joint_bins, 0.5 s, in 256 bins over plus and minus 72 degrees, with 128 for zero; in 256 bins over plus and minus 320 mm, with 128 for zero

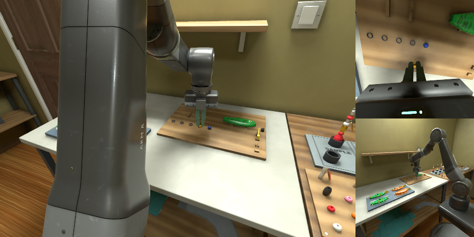R joints -9 38 77 -1 65 -5, 594 16 67, 0 -1 -100, 25 -97 1, 7. Torso joints 338. Base. Camera 67 -121 421, 78 34 -53, 38 -93 -3

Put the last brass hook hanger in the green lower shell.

99 125 132 128 127 120 0 128 128 128 128
